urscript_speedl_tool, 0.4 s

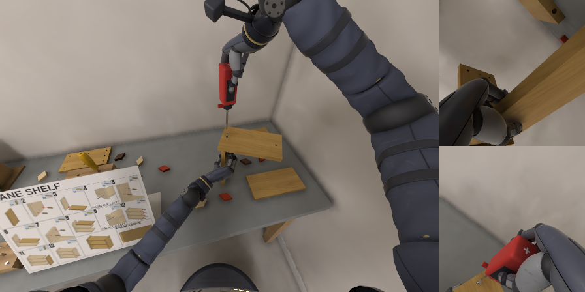R 28 202 425, -10 100 0, -34 -4 94, 35, tips 17 25 124, 22 75 126, 6 75 125, -12 67 122, -28 71 109. L 29 501 419, 15 -21 97, -99 6 16, 11, tips 15 -33 125, 22 -58 126, 4 -60 125, -13 -60 121, -28 -58 109. Base. Head 0 47. Camera 673, 0 73 68, 100 0 0

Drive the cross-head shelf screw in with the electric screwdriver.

speedl(in_tool([-0.005, -0.005, 0.021, 0.00, 0.00, 0.00]), a=5) # right
rq_move(202) # right
set_thumb([0.000, 0.000, 0.000]) # right
set_index([0.000, 0.000, 0.000]) # right
set_middle([0.000, 0.000, 0.000]) # right
set_ring([0.000, 0.000, 0.000]) # right
set_little([0.000, 0.000, 0.000]) # right
speedl(in_tool([0.000, 0.000, 0.000, 0.00, 0.00, 0.00]), a=5) # left
rq_move(255) # left
set_thumb([0.003, 0.000, 0.000]) # left
set_index([0.000, 0.000, 0.000]) # left
set_middle([0.000, 0.000, 0.000]) # left
set_ring([0.000, 0.000, 0.000]) # left
set_little([0.000, 0.000, 0.000]) # left
set_base([0.000, 0.000, 0.000])
set_head([0.00, 0.00])
